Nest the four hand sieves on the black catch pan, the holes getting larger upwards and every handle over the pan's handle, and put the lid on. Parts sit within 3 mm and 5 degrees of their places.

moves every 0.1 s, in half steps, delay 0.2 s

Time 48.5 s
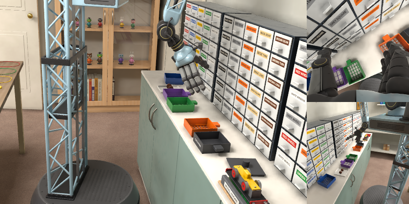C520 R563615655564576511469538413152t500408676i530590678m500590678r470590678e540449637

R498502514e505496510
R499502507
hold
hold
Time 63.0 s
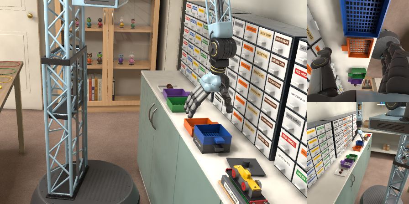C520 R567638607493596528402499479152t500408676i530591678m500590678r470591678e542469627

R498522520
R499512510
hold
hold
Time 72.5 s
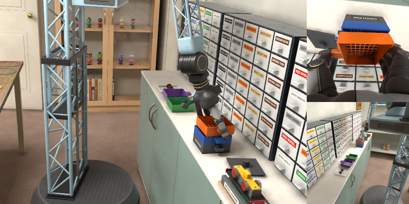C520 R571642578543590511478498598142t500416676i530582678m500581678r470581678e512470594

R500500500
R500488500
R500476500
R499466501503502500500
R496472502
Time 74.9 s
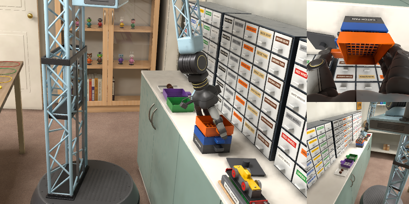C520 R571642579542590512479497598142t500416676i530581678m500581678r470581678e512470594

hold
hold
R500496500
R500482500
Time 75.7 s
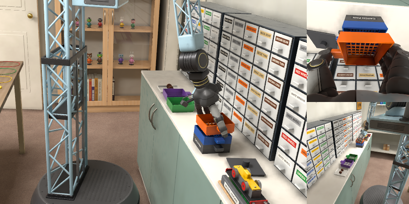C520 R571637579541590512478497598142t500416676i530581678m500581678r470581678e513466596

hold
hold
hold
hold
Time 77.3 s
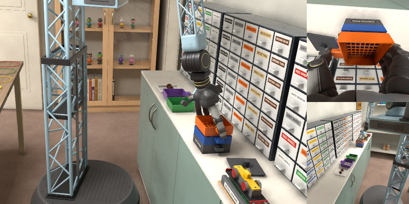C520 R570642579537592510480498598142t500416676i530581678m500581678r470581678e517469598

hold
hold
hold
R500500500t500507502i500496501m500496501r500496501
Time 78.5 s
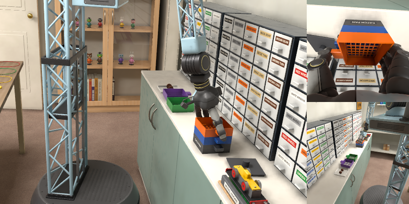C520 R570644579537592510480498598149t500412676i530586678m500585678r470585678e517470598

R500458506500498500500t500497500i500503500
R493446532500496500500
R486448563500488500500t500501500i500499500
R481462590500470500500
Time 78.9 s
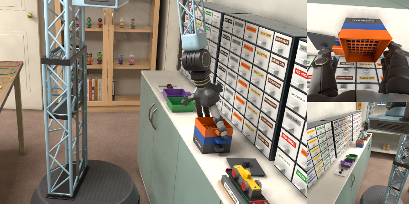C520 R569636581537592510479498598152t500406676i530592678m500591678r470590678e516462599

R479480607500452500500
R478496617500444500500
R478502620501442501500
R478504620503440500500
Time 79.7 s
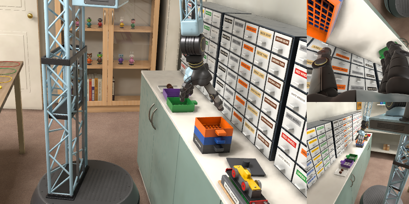C520 R561632625524592531422499562152t500407676i530591678m500591678r470590678e523454610

R478510617501442501500
R481514617501442501500
R482518618503442500500
R482524613503444500500
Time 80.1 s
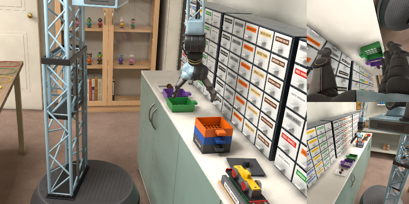C520 R556634650509592538403500524152t500407676i530591678m500591678r470590678e534455623

R481528602500450500500
R486532584500466500500
R491530564500480500500
R491524540
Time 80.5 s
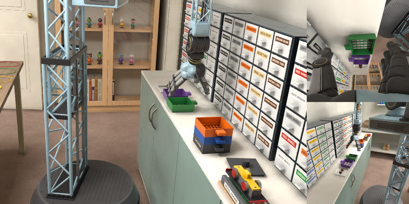C520 R551640675494592540401500483152t500407676i530591678m500591678r470590678e545461638

R496516523
R498510511
hold
hold
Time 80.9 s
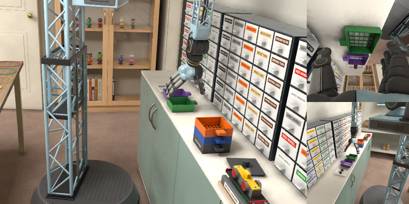C520 R550644681492592539402500480152t500407676i530591678m500591678r470590678e548465640

hold
hold
R499516504
R498534509
R496552513
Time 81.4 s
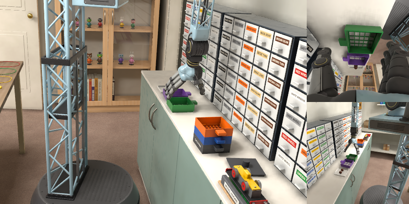C520 R550645682492592539402500480152t500407676i530591678m500591678r470590678e548467639

R498558514
R498548511
R499534507500500500500
R499518501
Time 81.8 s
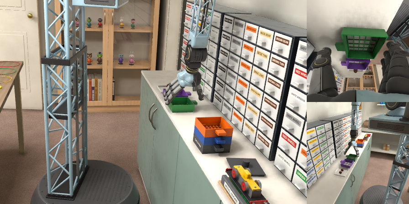C520 R549656684492591540402500480152t500407676i530591678m500591678r470590678e550478637

hold
hold
hold
hold
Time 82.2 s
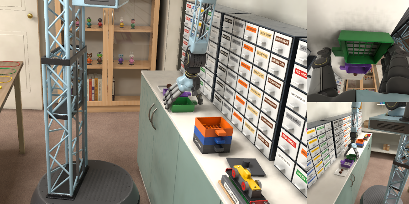C520 R549658685492591540402500480152t500407676i530591678m500591678r470590678e550481637

Rt500502500i500498500m500498500r500498500
Rt500505500i500495500m500494500r500495500
Rt500508500i500492500m500492500r500492500
Rt500510500i500490500m500491500r500490500
Rt500509500i500494500r500498500
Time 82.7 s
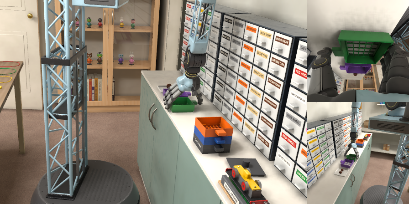C520 R549658684492591540402500480149t500412676i530585678m500584679r470585678e550481637

Rt500502501i500501500m500501500
Rt500508504i500499502m500498502r500497502
Rt500513505i500494503m500494503r500493503
Rm500493502
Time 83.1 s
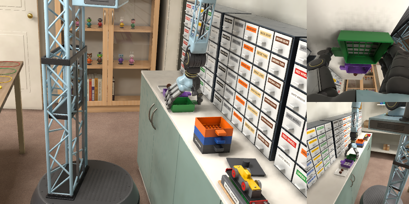C520 R549658685492591540402500480144t500416677i530583678m500583679r470583678e550481637

Rt500514503i500490502m500491502r500491502
Ri500491502
Rr500492501
hold
R500498500
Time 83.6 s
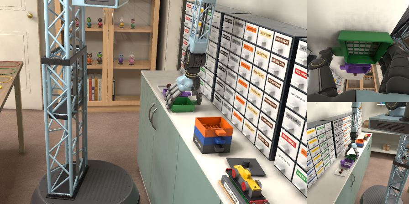C520 R549658684492591540402500480142t500416677i530581679m500581679r470581679e550481637

R500484500
R501466499
R505446483500504500500
R506434460500510500500
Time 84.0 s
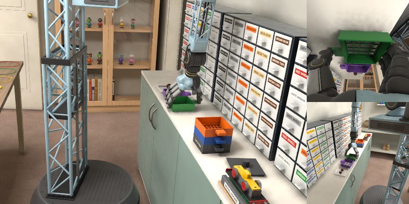C520 R549655684492591540402500480142t500416677i530581679m500581679r470581679e549477637

R510434431500526500500
R515444409501542501500e439446421
R517454394503550500500e428462406
R517462389501552499500
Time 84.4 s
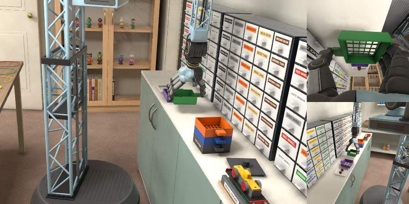C520 R552642671499592540400500498142t500416677i530581679m500581679r470581679e541464629

R518466390500552500500
R517468391500552500500
R518468390500552500500
R518468387501552499500
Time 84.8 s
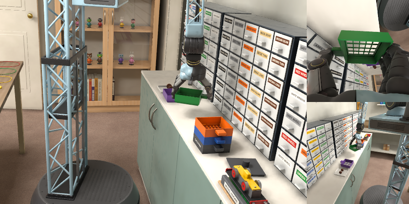C520 R556634648514591538407500536142t500416677i530581679m500581679r470581679e527457613

R520470388500552497500
R520472391499552499500
R520474391500552500500
R521476390500550500500
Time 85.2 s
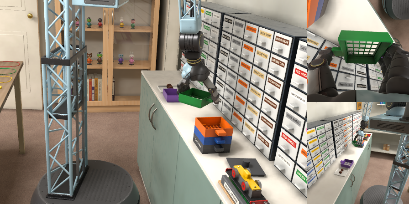C520 R561628624528591530427500569142t500416677i530581679m500581679r470581679e515452604

R521482390499550499500e457494470
R521486390499552499500
R518490393499548499500
R520494403499542499500
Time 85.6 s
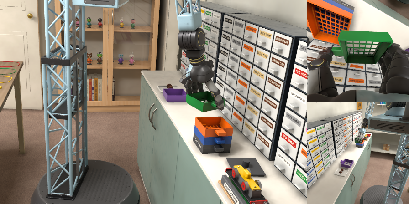C520 R565624600537591518458499591142t500416677i530581679m500581679r470581679e508450599

R518500420499528499500
R513504434499512499500
R509504454
R506502473
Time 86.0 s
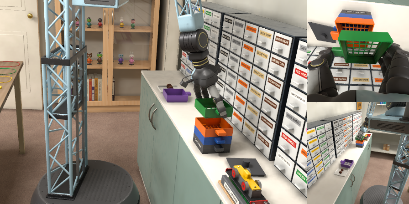C520 R569624581540591509479499598142t500416677i530581679m500581679r470581679e509452599

R504500487
hold
hold
R500500500500502500500
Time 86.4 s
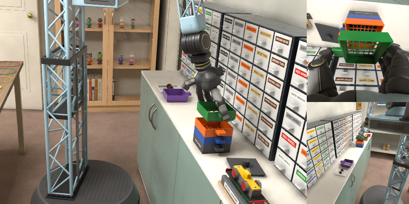C520 R570624578540591509478500598142t500416677i530581679m500581679r470581679e511453599

hold
hold
hold
R499514504499500501500
R497528506
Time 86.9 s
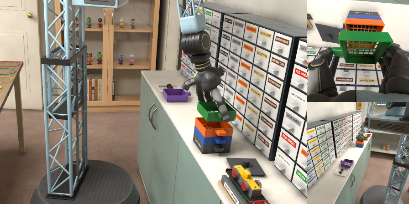C520 R570624578540591509479500598142t500416677i530581679m500581679r470581679e510453599

R497530503499502501500
R499522499
R500516500
R501514501
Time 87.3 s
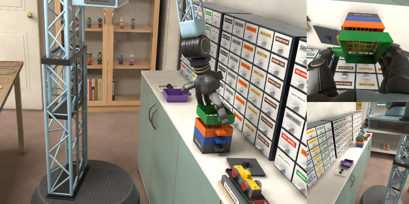C520 R570629578539592508480500598142t500416677i530581679m500581679r470581679e510457597

R500512500
R499512501
R499508501
hold
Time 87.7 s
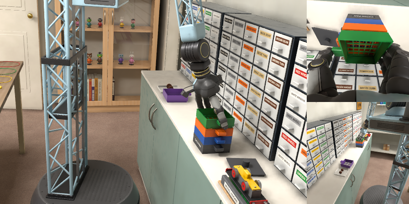C520 R570633578539592508480500598142t500416677i530581679m500581679r470581678e510460596

hold
hold
R500502500t500507502i500496501m500496501r500496501
Rt500499500i500500501m500500501r500499500
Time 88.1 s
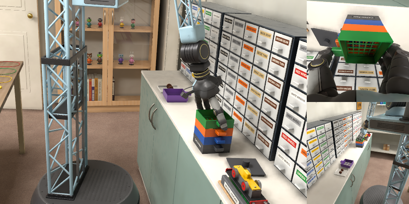C520 R570633579539592508480500598142t500416677i530581679m500581679r470581678e510460596

R500502500500500500500i500501500m500501500r500501500
hold
R501500499t500500501i500501500m500501500r500501500
Rm500501500r500501500
Rt500496500i500505500m500505500r500505500
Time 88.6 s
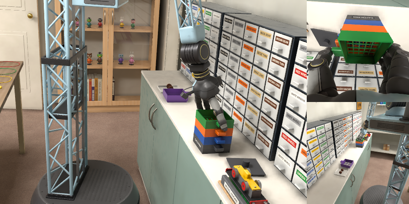C520 R570634579539592508480500598147t500414677i530584679m500583679r470583678e510461596

R500494500t500494499i500506500m500506499r500507500
R500478500i500506500
R499460504i500502500m500502499
R495448533500498500500m500502500
R489446563501494501500
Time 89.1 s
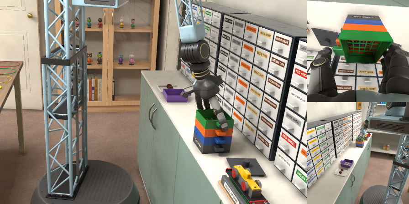C520 R570629579539592508480500598152t500408676i530592678m500589678r470590678e510457597

R484460590501480501500
R482480607500468500500
R478496617500462500500
R478500617501460501500e499494501
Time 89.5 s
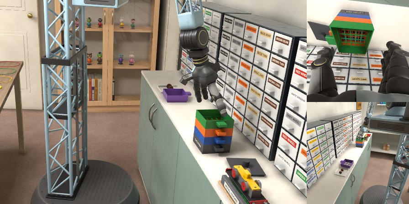C520 R567621593538592511471500596152t500407676i530591678m500591678r470590678e506447599

R479502619501458501500e509498508
R481506620501458501500
R478508620503458500500
R478506620503458500500
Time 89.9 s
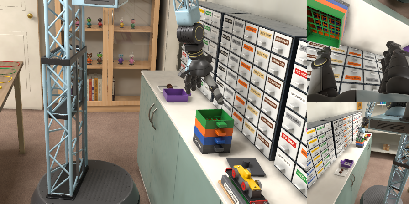C520 R562621621532592523441501581152t500407676i530591678m500591678r470590678e505447598

R478506620501458501500
R481506620501460501500
R481508620501460501500
R478510620501458501500
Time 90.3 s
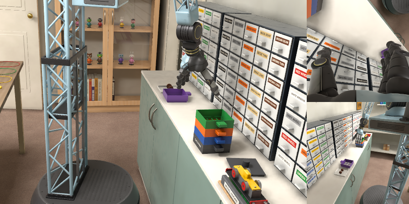C520 R558622647524592532419500559152t500407676i530591678m500591678r470590678e510449601

R479514619500458500500
R481518620500460500500
R481524614501460501500
R481530614501458501500
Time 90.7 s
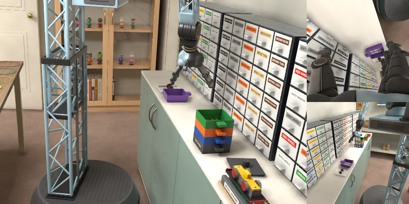C520 R554624669514592537407500536152t500407676i530591678m500591678r470590678e519455606

R484538617501460501500
R482542610500460500500
R483544600500462500500
R487546593500466500500
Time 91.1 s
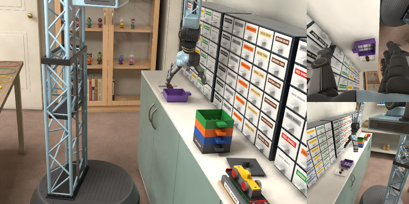C520 R550631693502592540400500506152t500407676i530591678m500591678r470590678e537463623

R490544580500476500500
R489536560500488500500
R492524536
R496516523
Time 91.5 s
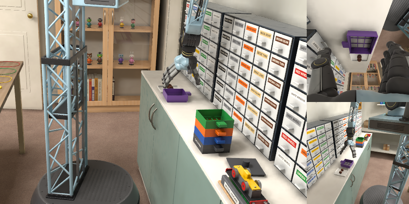C520 R546641712494592539401500484152t500407676i530591678m500591678r470590678e548473637

R499508513
hold
hold
hold
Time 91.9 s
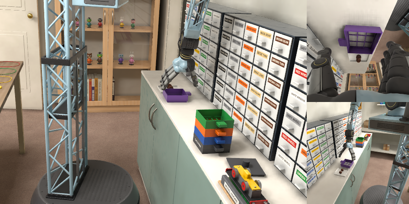C520 R546644716493592539401500484152t500407676i530591678m500591678r470590678e548478634

hold
R499516507
R499534510
R499552513
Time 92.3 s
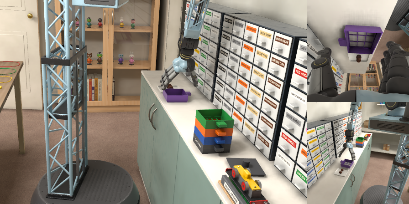C520 R546644716494592539401500484152t500407676i530591678m500591678r470590678e548480633

R498556511
R498548509
R499534504
R500518503
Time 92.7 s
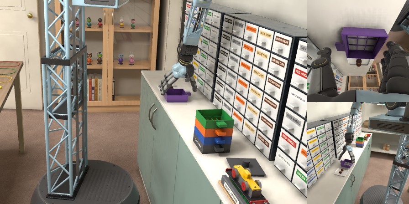C520 R545655719493592540401500484152t500407676i530591678m500591678r470590678e548493632

hold
hold
hold
Rt500502500i500498500m500498500r500498500
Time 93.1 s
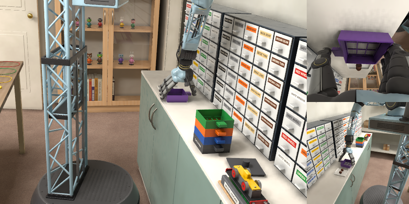C520 R545658720494592540401500484152t500407676i530591678m500591678r470590678e548496631

Rt500505500i500495500m500495500r500495500
Rt500508500i500492500m500492500r500492500
Rt500510500i500490500m500491500r500491500
Rt500508500i500494500
Rt500503502i500501501m500501501r500500501
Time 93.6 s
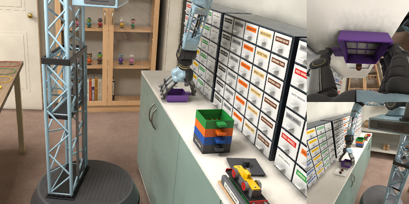C520 R545658720494592540401500484144t500415676i530582679m500582679r470582678e548496630

Rt500509504i500499502m500499502r500498502
Rt500514505i500495502m500495502r500494502
Rt500513504i500493502r500493502
Rt500514503i500491502m500492501r500491502
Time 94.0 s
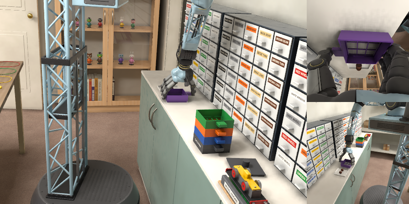C520 R545658720494592540401500484143t500416677i530584679m500583679r470582679e548496630

hold
hold
R500482500
R501462496
R504440477500504500500
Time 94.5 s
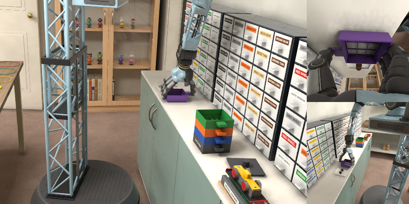C520 R545657719494592540401500484141t500417677i530582679m500581679r470581679e548495630

R507430453501508501500
R512434424501520501500e469410469
R515446403500532500500e446430435
R515456390500538500500e424454408
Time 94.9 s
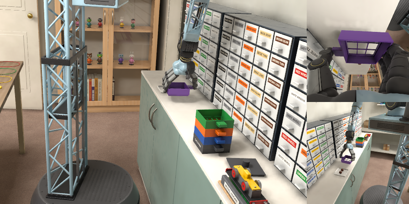C520 R547643710497592540400500492141t500417677i530582679m500581679r470581679e544479626

R515460387500538500500e414464404
R517466386500538500500e412468410
R518466384501540499500e411464420
R518466382501542499500e413464432
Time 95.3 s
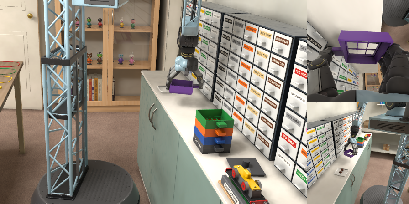C520 R551635687508592539402500519141t500417677i530582679m500581679r470581679e526470607

R518466382500540500500e416462444
R519466383500540500500e423462455
R519466383500540500500
R518466384500540500500
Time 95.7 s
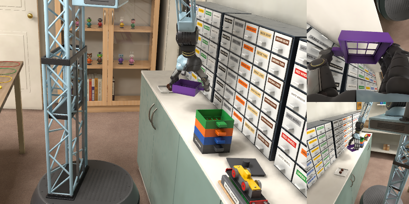C520 R556627658521591535414500551141t500417677i530582679m500581679r470581679e509461595

R519466383499540499500
R521468381499540499500
R519470380500540500500
R522474383500540500500
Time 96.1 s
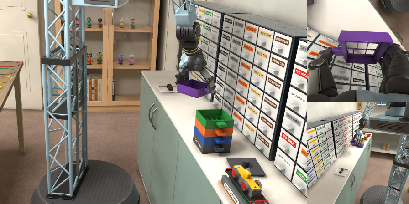C520 R559621636529591528430500572141t500417677i530582679m500581679r470581679e499451592

R524476384499540499500e479476500
R520482379499540499500e478486494
R519486374499540499500e496488504
R522490383499538499500e510494509
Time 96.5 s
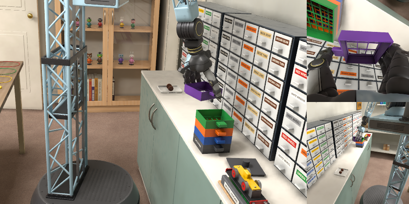C520 R564616607537591518458499591141t500417677i530582679m500581679r470581679e499444596

R522494391499536499500
R517500403497526500500
R514504419497514500500
R514502445
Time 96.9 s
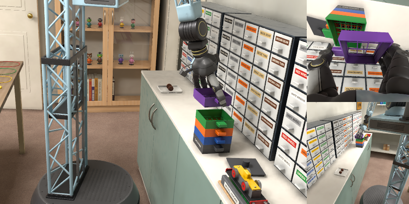C520 R568615587540591510478499598141t500417677i530582679m500581679r470581679e504443599

R508502467
R500500482
R500500492
hold
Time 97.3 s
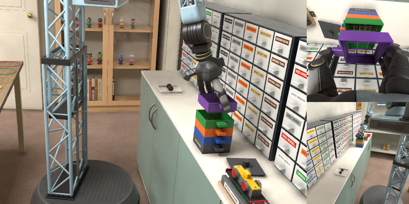C520 R570616578540591508480500598141t500417677i530582679m500581679r470581679e508445601

R500500503
hold
hold
hold
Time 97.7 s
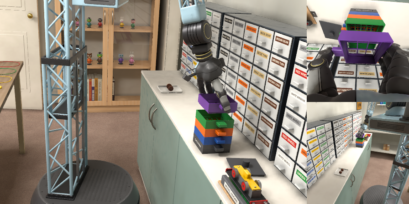C520 R570616578540591508480500598141t500417677i530582679m500581679r470581679e508445601

R497516503
R496530504
R496532504501502501500
R500522503
R500516503
